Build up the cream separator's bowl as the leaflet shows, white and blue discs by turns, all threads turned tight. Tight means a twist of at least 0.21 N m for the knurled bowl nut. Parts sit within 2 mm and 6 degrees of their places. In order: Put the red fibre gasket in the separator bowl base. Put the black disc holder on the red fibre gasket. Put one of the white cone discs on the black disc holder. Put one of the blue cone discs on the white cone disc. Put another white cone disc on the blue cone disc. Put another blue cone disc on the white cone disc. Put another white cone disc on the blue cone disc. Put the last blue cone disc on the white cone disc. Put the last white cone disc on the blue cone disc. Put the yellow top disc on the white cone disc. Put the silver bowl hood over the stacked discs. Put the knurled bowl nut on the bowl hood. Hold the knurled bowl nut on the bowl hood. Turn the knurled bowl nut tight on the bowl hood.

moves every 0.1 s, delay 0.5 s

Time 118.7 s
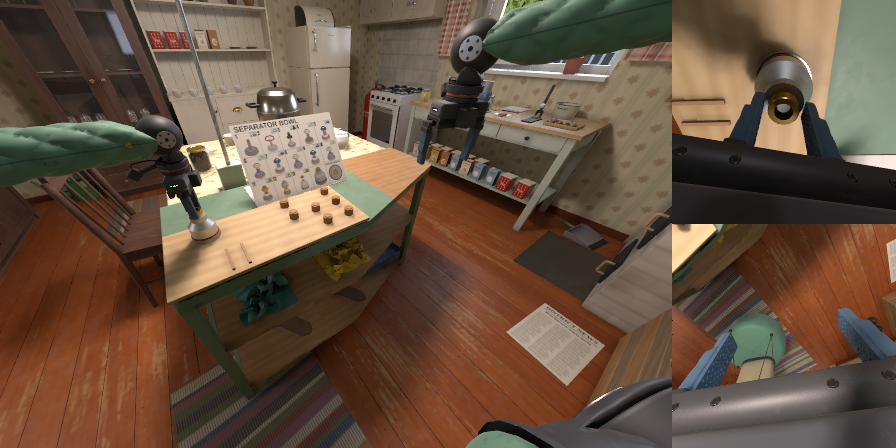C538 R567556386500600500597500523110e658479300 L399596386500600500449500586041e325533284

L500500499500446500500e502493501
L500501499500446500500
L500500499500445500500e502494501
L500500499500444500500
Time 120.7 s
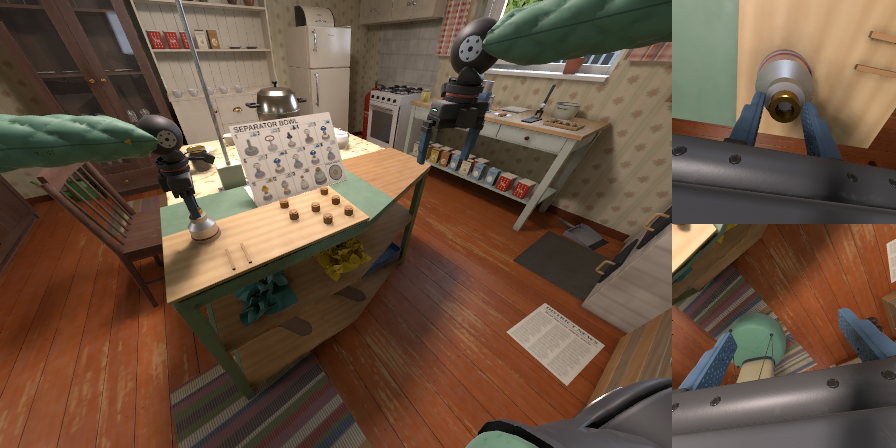C538 R567556386500600500597500523110e658480300 L399596386500600500552500415031e327522284

L500501499500553500500e499508502
L500501499500556500500
L500501499500556500500e499507502
L500501499500556500500
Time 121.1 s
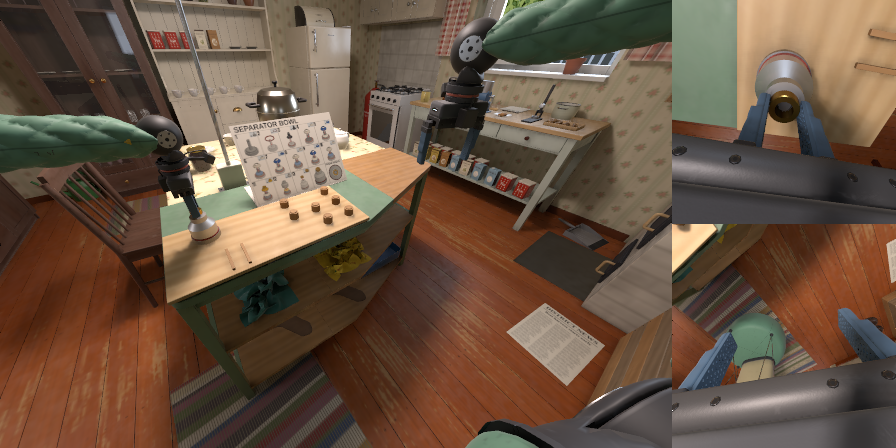C538 R567556386500600500597500523110e658479300 L399596386500600500540500408030e327523284

L499501499500556500500
L499501499500556500500e499506501
L499501498500554500500
L499501498500555500500
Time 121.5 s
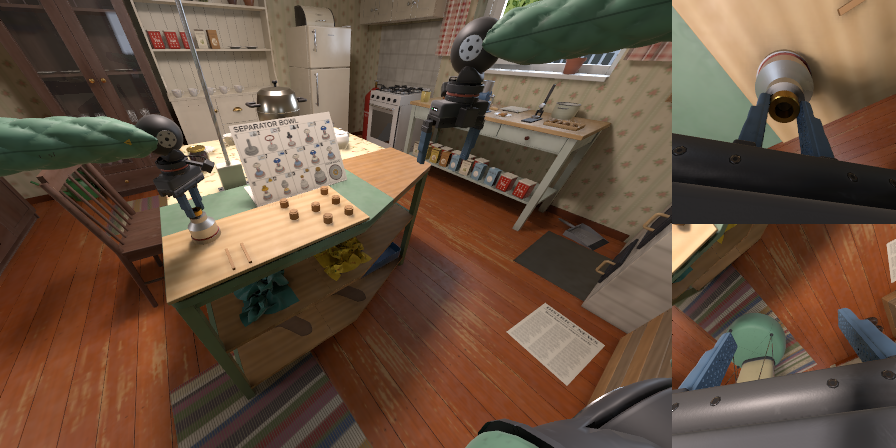C538 R567556386500600500597500523110e658479300 L399596386500600500462500407030e326526284

L499501498500555500500e499506501
L499501499500555500500
L499501499500555500500
L499501498500555500500e500505502
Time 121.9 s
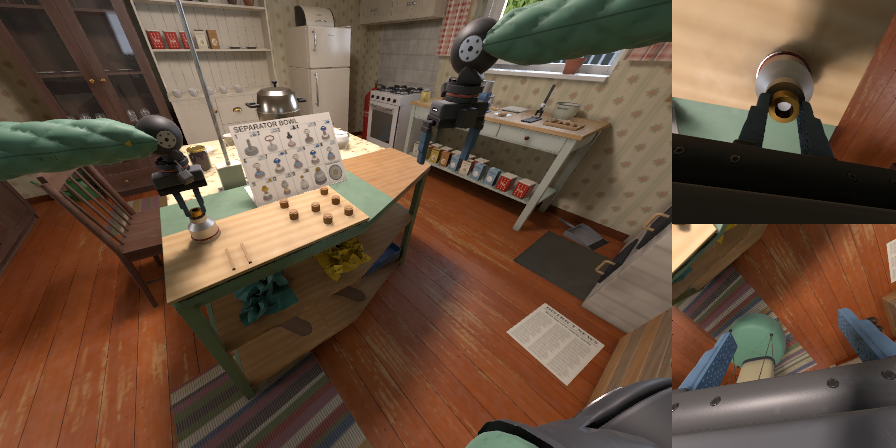C538 R567556386500600500597500523110e658479300 L399596386500600500406500465030e325529284

L499501498500555500500
L499501499500556500500
L499501499500555500500e500505502
L499501499500555500500
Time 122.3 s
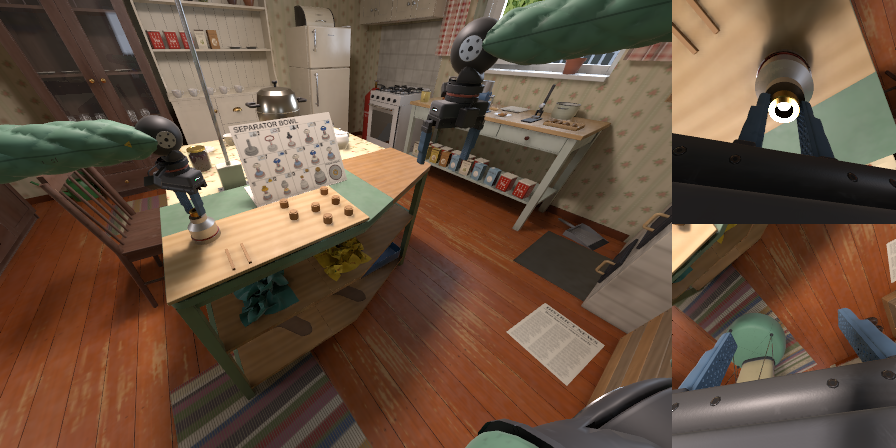C538 R567556386500600500597500523110e658480300 L399596386500600500410500544030e325532284

L499501499500556500500
L498501499501555500500e500504501
L498501499501556500500
L498501499500556501500
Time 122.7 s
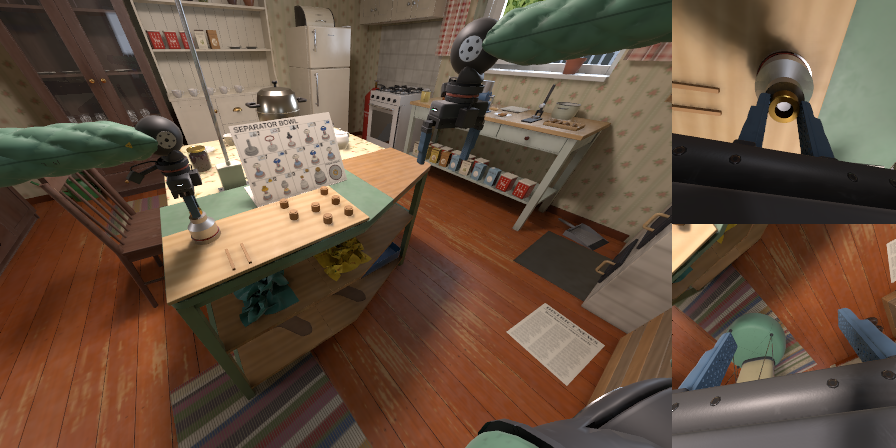C538 R567556386500600500597500523110e658480300 L399596386500600500470500595030e325534284

L499501499501555501500e501504503
L499501499501555500500
L499501499500556500500
L499501499500555500500e501505503
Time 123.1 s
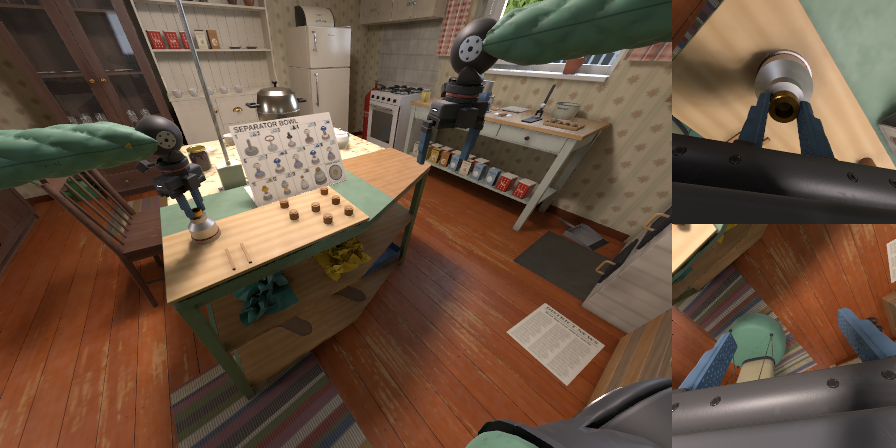C538 R567556386500600500597500523110e658479300 L399596386501600500549500587030e324536284

L499501499501555500500
L499501499501552500500e501503502
L499501499500532500500
L499501499500512500500
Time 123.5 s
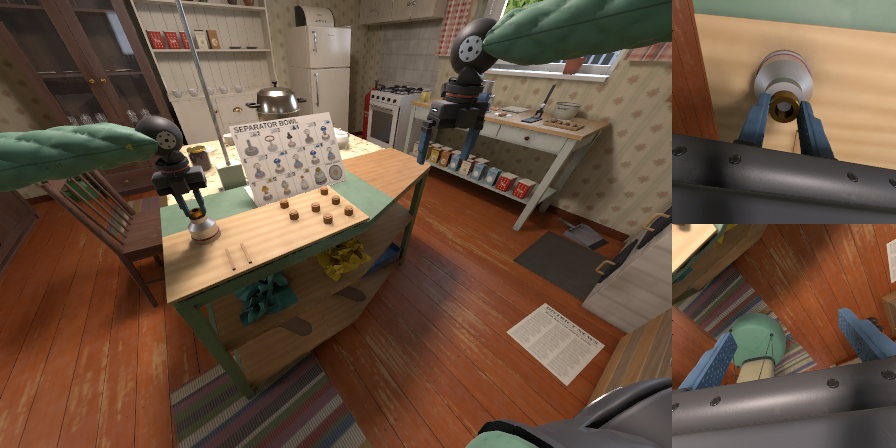C538 R567556386500600500597500523110e658480300 L399596386500600500597500523030e324538285

hold
hold
L499501499500500500510
hold
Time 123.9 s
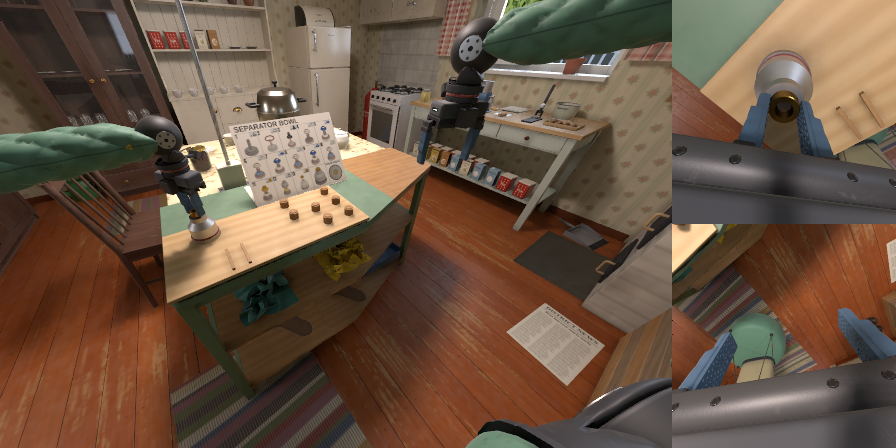C538 R567556386500600500597500523110e658479300 L399596386500600500590500457030e324539285

hold
L500500499
L500499499500496500500
L500500499500477500500
L500500499500457500500e501496501
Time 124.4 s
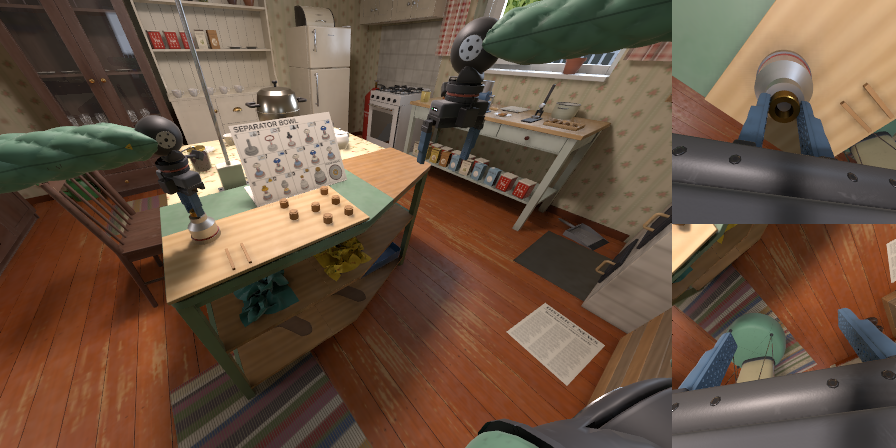C538 R567556386500600500597500523110e658479300 L399596386500600500589500455040e324539284

L500500499500447500500
L500500499500446500500
L500501499500445500500e501496501
L500501499500446500500
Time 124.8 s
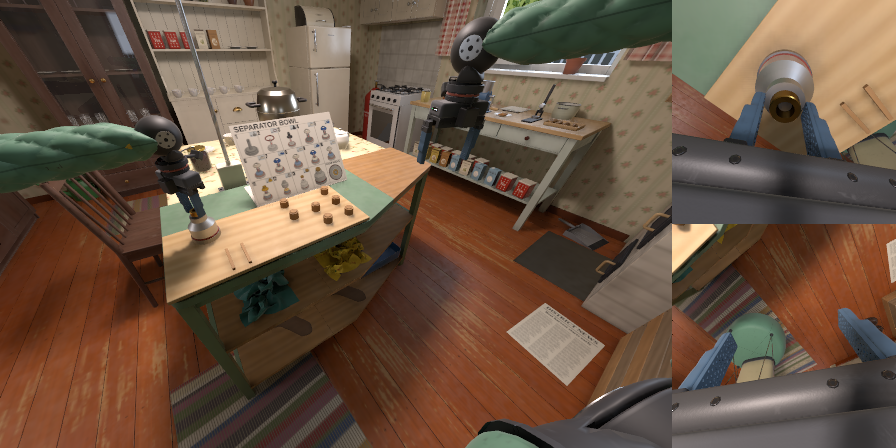C538 R567556386500600500597500523110e658479300 L399596386500600500595500468040e324539284

L500500499500445500500
L500501499500445500500e502496502
L500500500500444500500
L500500499501445500500e503494503
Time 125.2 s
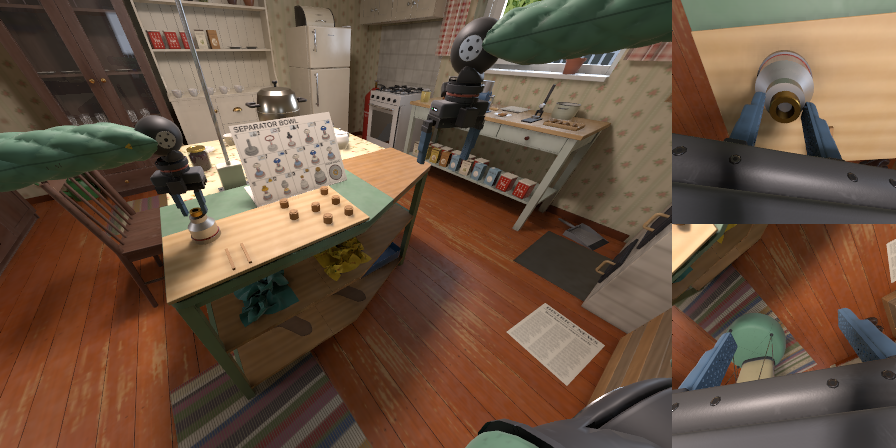C538 R567556386500600500597500523110e658479300 L399596386500600500589500546040e324537284

L500500499500446500500
L500500499500445500500
L500501499500444500500e502496502
L500501499500445500500
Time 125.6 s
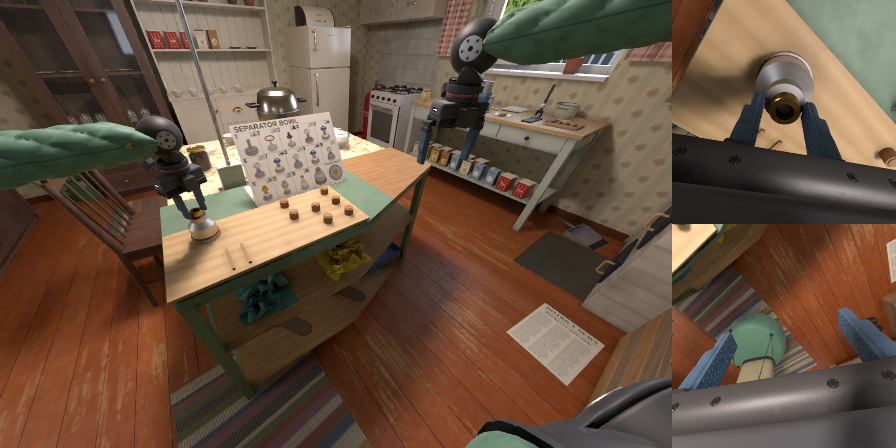C538 R567556386500600500597500523110e658479300 L399596386500600500527500596040e325535284

L500499499501446500500e502493501
L500500499500444500500
L500500499500445500500
L500501499500444500500e502493501
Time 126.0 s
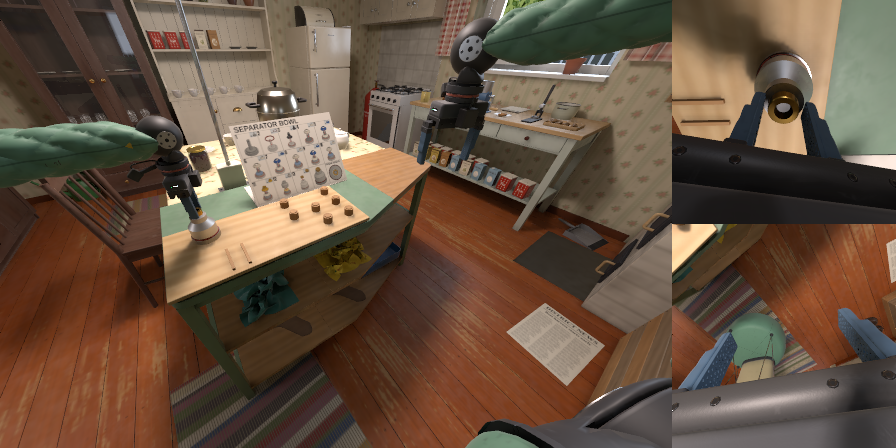C538 R567556386500600500597500523110e658480300 L399597386500600500448500586040e325534284

L500500499500445500500
L500500499500446500500
L500501499500444500500e502496502
L500501499500445500500
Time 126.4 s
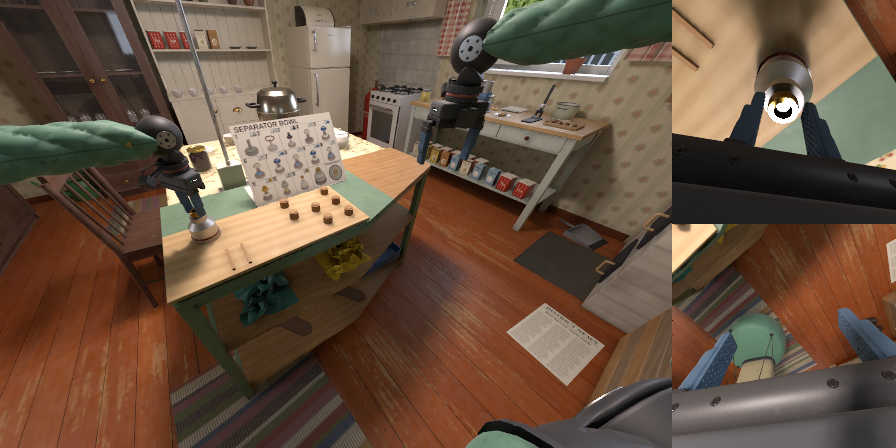C538 R567556386500600500597500523110e658480300 L399596386500600500402500522040e325532284

L500500499500444500500e503493502
L500500499500445500500
L500500499500446500500e503492502
L499501499500444500500
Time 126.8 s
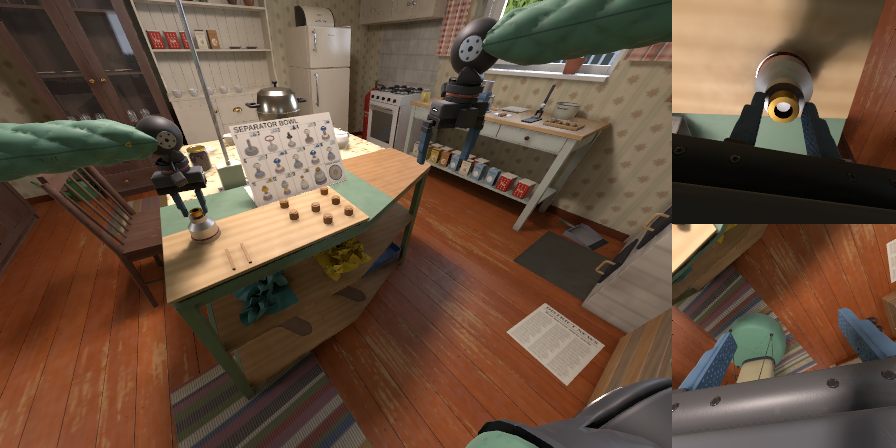C538 R567556386500600500597500523110e658479300 L399596386500600500417500444040e326529284

L499500499500445500500
L500501499500449500500e503494502
L500500499500467500500
L500499499500488500500
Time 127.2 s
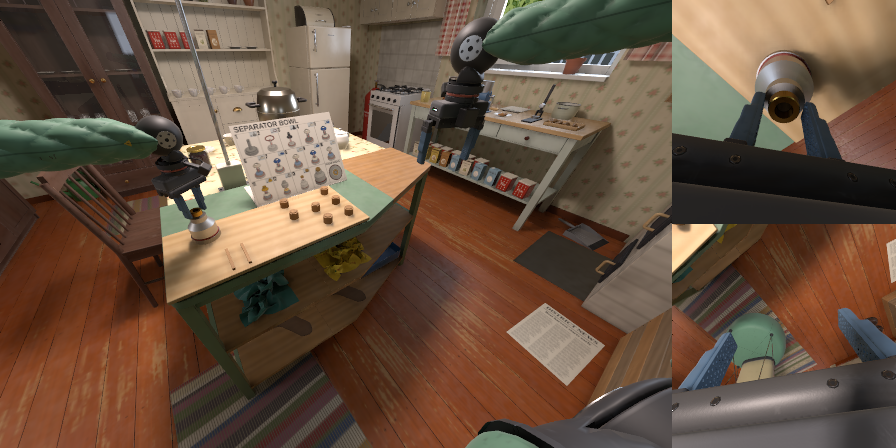C538 R567556386500600500597500523110e658479300 L399597386500600500484500401040e326526284

hold
L500501499500500500481
hold
hold
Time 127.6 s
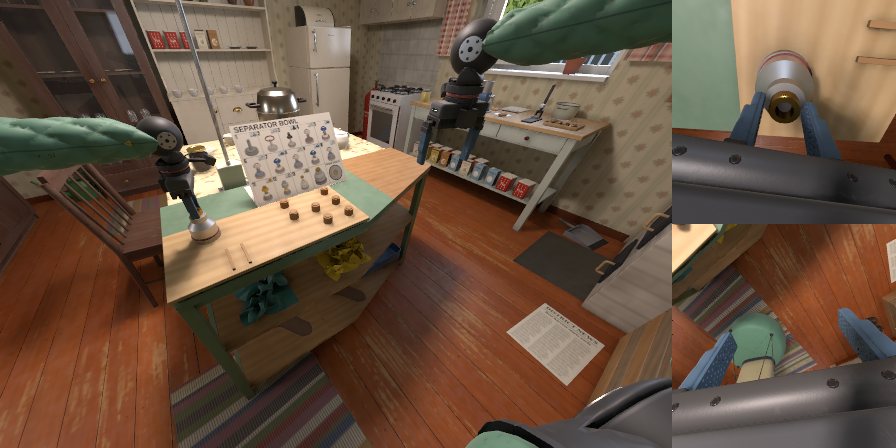C538 R567556386500600500597500523110e658480300 L399596386500600500550500413040e327523284

hold
L499500499500504500500
L499500499500523500500
L499500499500543500500e500505502
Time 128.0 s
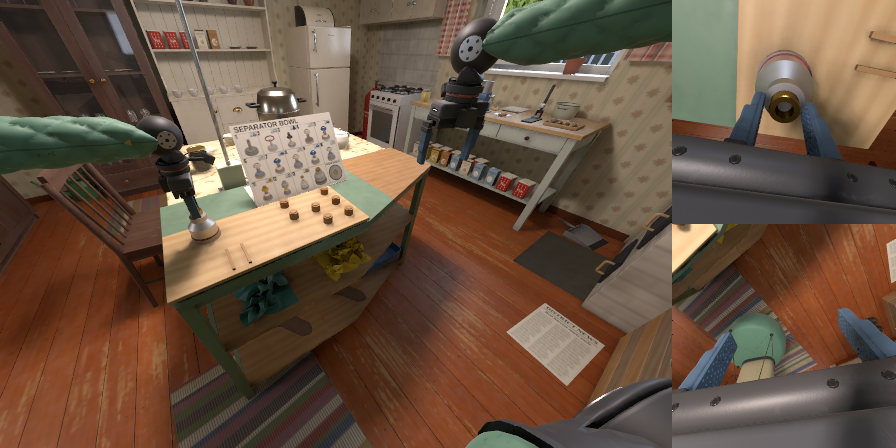C538 R567556386500600500597500523110e658480300 L399596386500600500552500414031e327523284

L500500499500553500500
L500500499500555500500
L500500499500555500500e499507502
L500500499500555500500
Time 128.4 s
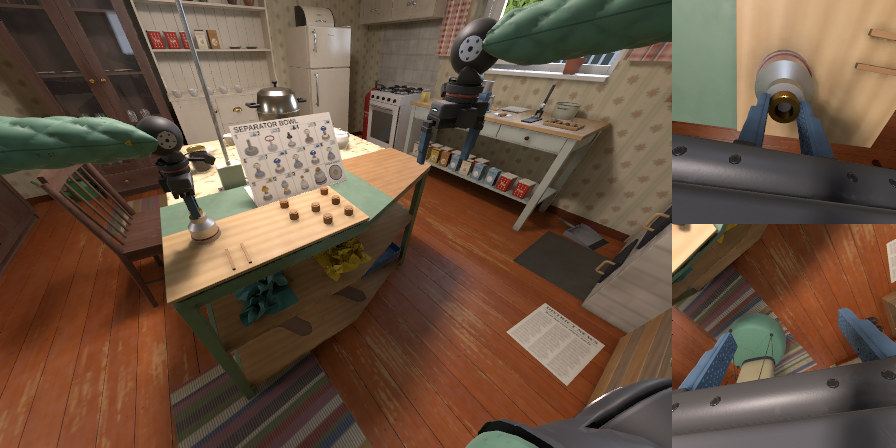C538 R567556386500600500597500523110e658480300 L399596386500600500539500408030e327524284

L500500499500556500500e499506502
L499500499500555500500
L499500499500555500500e500505502
L499500499500556500500
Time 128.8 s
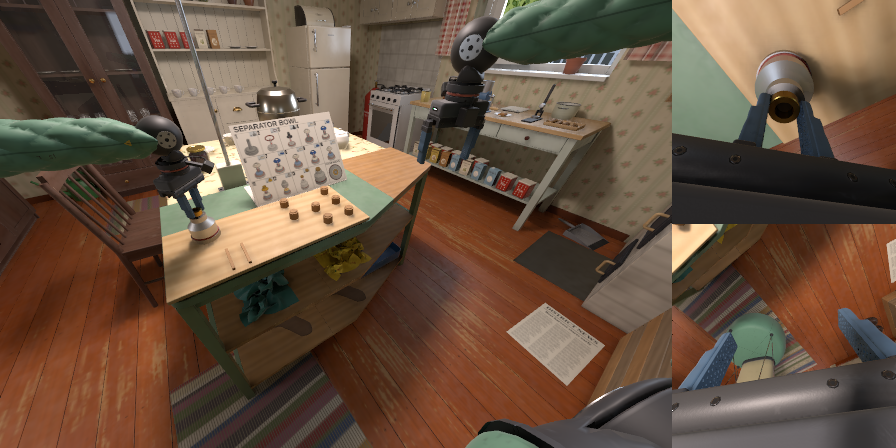C538 R567556386500600500597500523110e658479300 L399596386500600500462500407030e326527284

L499500499501555500500
L499500499501556500500e500505502
L499500499500555500500
L499500499500556500500
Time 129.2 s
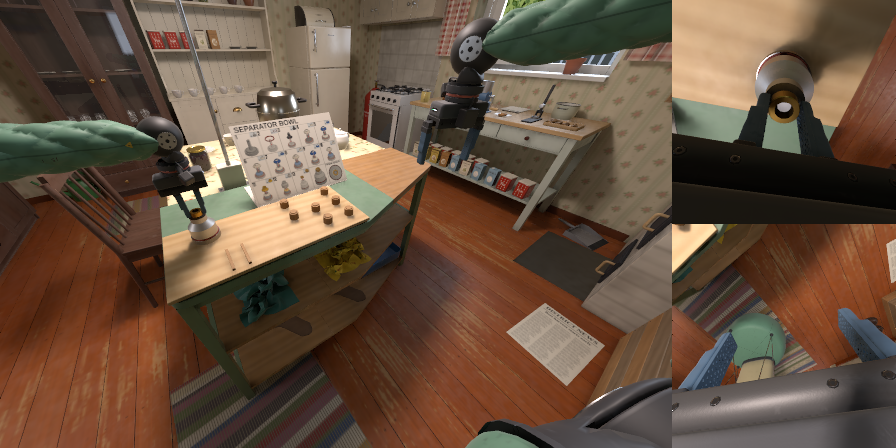C538 R567556386500600500597500523110e658480300 L399597386500600500407500465030e326529284

L499500499500555500500e500505502
L499500499501554500500
L499500499501555500500
L499500499500555501500e500504502
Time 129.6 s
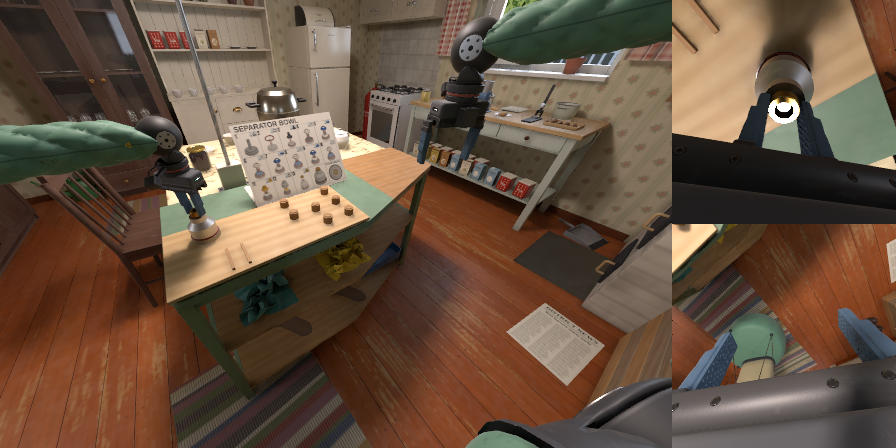C538 R567556386500600500597500523110e658479300 L399596386500600500410500544030e325532284

L499500499500555501500
L499500499501556500500e500503501
L499500499501556500500
L499500499500554500500
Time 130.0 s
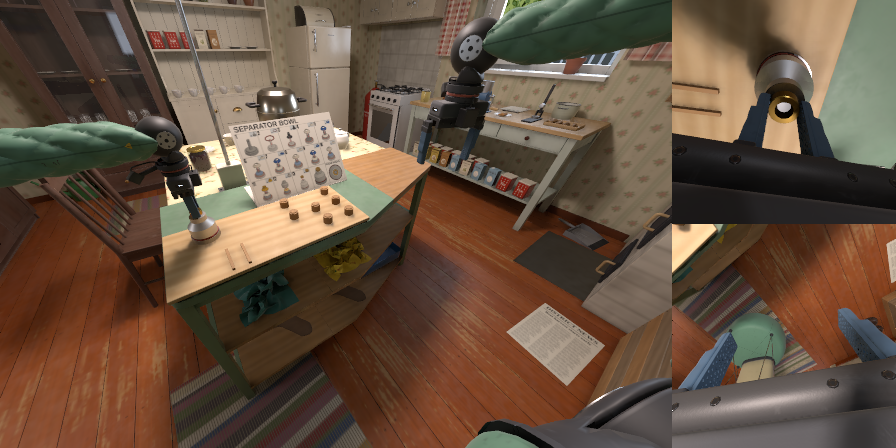C538 R567556386500600500597500523110e658479300 L399596386501600500471500596030e324535284

L499500499500554500500e501504503
L499500499501555500500
L499500499501556500500
L499500500500555500500e501504503
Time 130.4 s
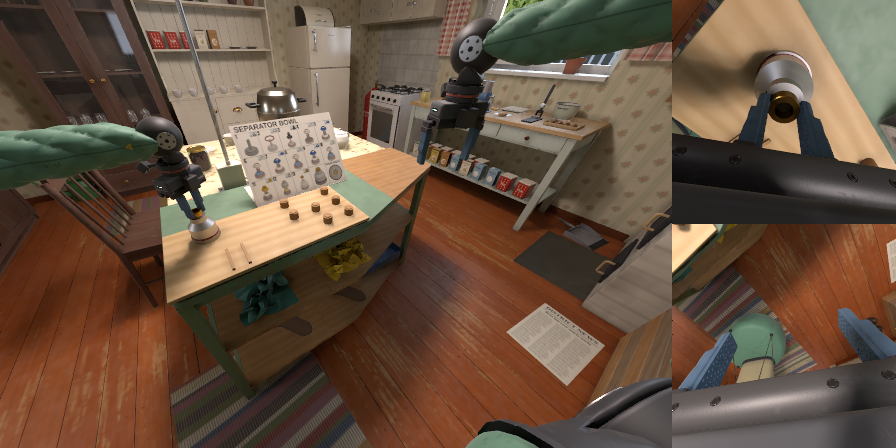C538 R567556386500600500597500523110e658480300 L399597386500600500550500586030e324536284

L499500500500556500500
L499500499501552500500
L499500499501533500500e501502502
hold
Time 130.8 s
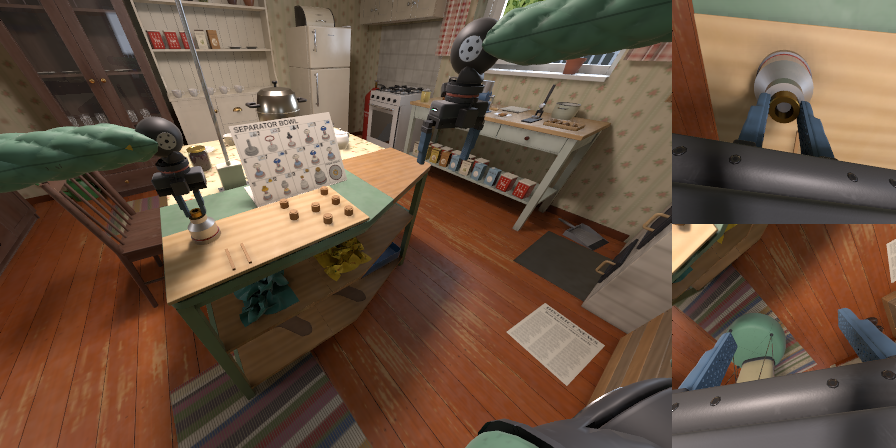C538 R567556386500600500597500523110e658480300 L399597386500600500597500524030e324539284

L500500499500502500500
hold
hold
hold
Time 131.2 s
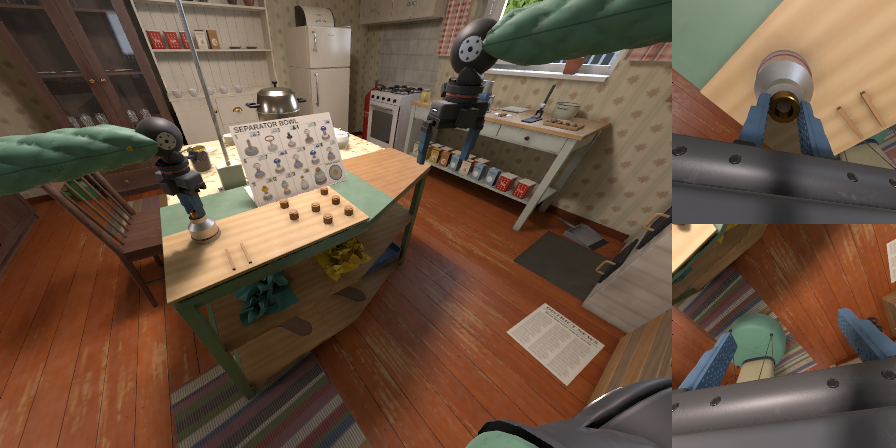C538 R567556386500600500597500523110e658480300 L399597386500600500590500457030e324540284

hold
L499500499500500500510
hold
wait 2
L500500499500487500500
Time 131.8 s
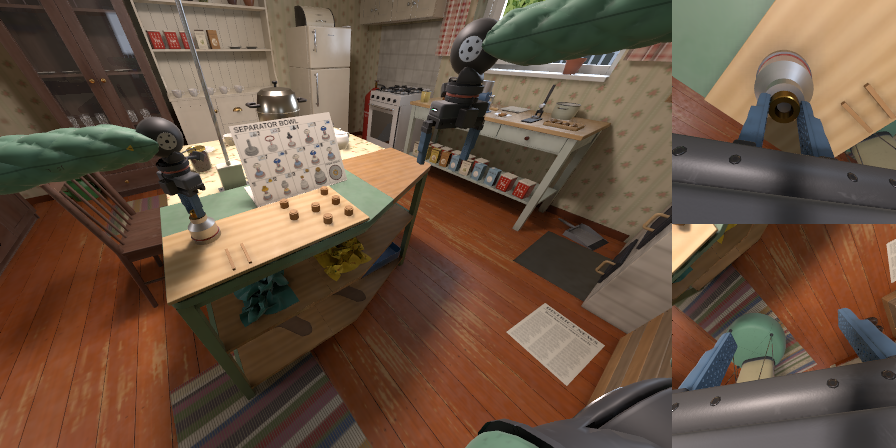C538 R567556386500600500597500523110e658480300 L399597386500600500589500455030e324540285

L500500499500466500500
L500501499500451500500e502495502
L500501499501446500500
L500500499501445500500
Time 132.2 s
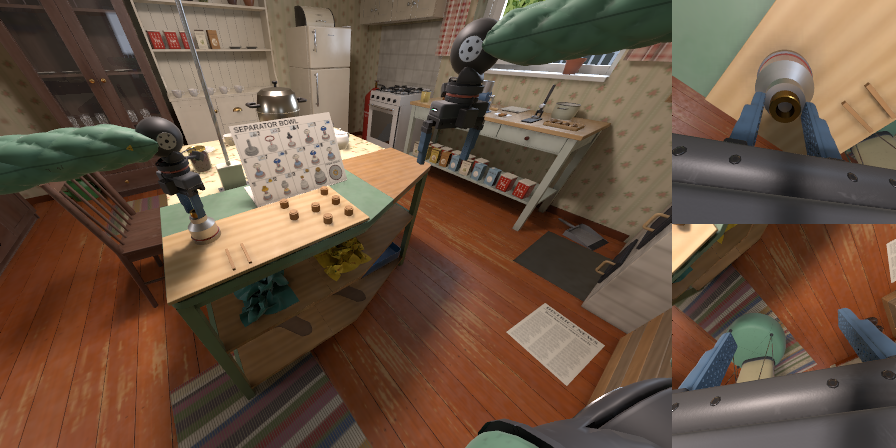C538 R567556386500600500597500523110e658480300 L399597386500600500589500455040e324540285

L500500499500445499500e502496502
L500501499500446499500
L500500499500445500500
L500500499500445500500e502494502
